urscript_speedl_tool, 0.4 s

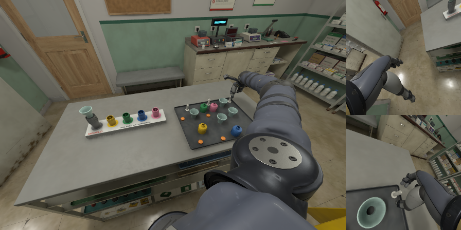R 436 527 740, 0 100 1, 39 0 92, 46, tips 15 16 124, 24 77 126, 6 77 125, -10 40 66, -21 39 59. L -578 298 -183, 0 100 0, 65 0 -76, 96, tips 15 12 123, 21 -106 124, 4 -106 125, -13 -107 122, -28 -104 102. Base. Head -41 45. Camera 593, 0 70 71, 100 0 0

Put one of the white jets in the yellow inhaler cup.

speedl(in_tool([0.000, 0.001, 0.033, 0.00, 0.00, 0.00]), a=5) # right
rq_move(168) # right
set_thumb([0.000, 0.014, 0.000]) # right
set_index([0.000, -0.022, 0.000]) # right
set_middle([0.000, -0.019, 0.000]) # right
set_ring([0.000, 0.000, 0.000]) # right
set_little([0.000, 0.000, 0.000]) # right
speedl(in_tool([0.000, 0.000, 0.000, 0.00, 0.00, 0.00]), a=5) # left
rq_move(0) # left
set_thumb([0.000, 0.000, 0.000]) # left
set_index([0.000, 0.000, 0.000]) # left
set_middle([0.000, 0.000, 0.000]) # left
set_ring([0.000, 0.000, 0.000]) # left
set_little([0.000, 0.000, 0.000]) # left
set_base([0.000, 0.000, 0.000])
set_head([0.00, 0.00])
